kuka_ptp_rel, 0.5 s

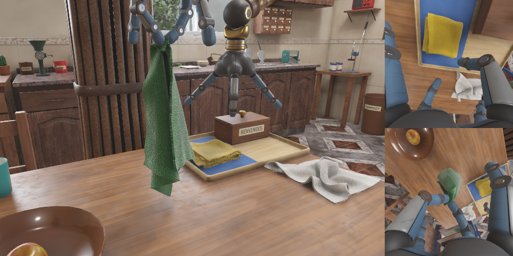R joints 34 69 -88 100 69 -95 -40, 666 -87 400, -1 0 -100, -25 97 0, 3, tips 0 -12 175, 116 0 177, -1 10 174, -116 0 177. L joints 55 71 -127 113 55 -67 36, 496 218 188, 0 -1 -100, -81 58 0, 65, tips 0 43 179, 146 0 158, 0 -42 179, -143 0 160. Torso joints 609. Base. Camera 1167 -307 389, -83 47 -30, 49 87 0

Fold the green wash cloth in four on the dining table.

R: PTP_REL {A1 -4.53, A2 0.40, A3 -0.51, A4 -6.59, A5 -0.34, A6 2.99, A7 -12.71}
R: GRIP(0.6)
L: PTP_REL {A1 0.01, A2 0.01, A3 -0.01, A4 0.10, A5 -0.06, A6 -0.05, A7 0.09}
L: GRIP(65.1)
